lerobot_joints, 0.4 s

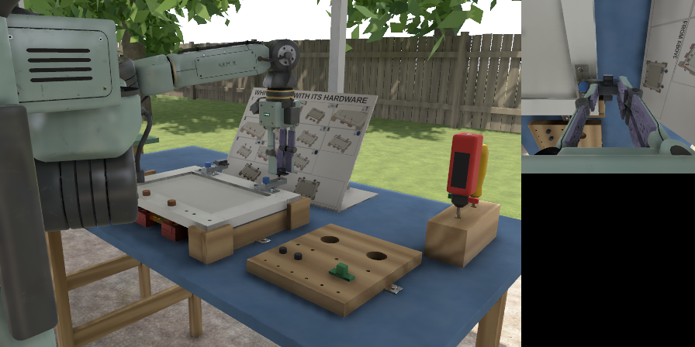R joints -63 103 83 86 -103 -98 65, 754 177 115, 0 0 -100, 100 0 0, 31. Torso joints 619. Base. Camera 12 -501 360, 69 68 -26, 70 -71 0
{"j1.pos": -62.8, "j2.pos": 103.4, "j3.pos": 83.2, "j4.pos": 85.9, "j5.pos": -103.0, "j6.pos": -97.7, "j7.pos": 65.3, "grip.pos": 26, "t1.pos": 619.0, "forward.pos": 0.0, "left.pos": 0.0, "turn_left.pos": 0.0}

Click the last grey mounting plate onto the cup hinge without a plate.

{"j1.pos": -63.0, "j2.pos": 102.8, "j3.pos": 83.1, "j4.pos": 86.1, "j5.pos": -103.1, "j6.pos": -97.3, "j7.pos": 64.7, "grip.pos": 18, "t1.pos": 619.0, "forward.pos": 0.0, "left.pos": 0.0, "turn_left.pos": 0.0}
